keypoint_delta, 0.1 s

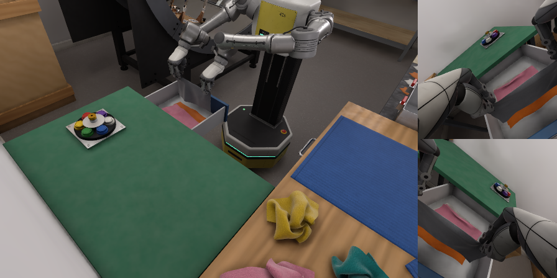R -122 722 1159, -1 100 -1, -65 -2 -76, 0, tips 16 36 134, 25 49 134, 6 49 134, -11 47 60. L 29 714 1028, -1 100 -1, 70 2 72, 0, tips 17 -39 135, 26 -53 135, 7 -53 135, -11 -46 60. Base. Camera 1593, 4 71 70, 100 -6 0

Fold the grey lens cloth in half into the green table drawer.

R501505500500500501500500501t501513496i498496498m500496498r500500500 L501506500501500499501500499t502482494i497508497m499506497r500501501 B500500500
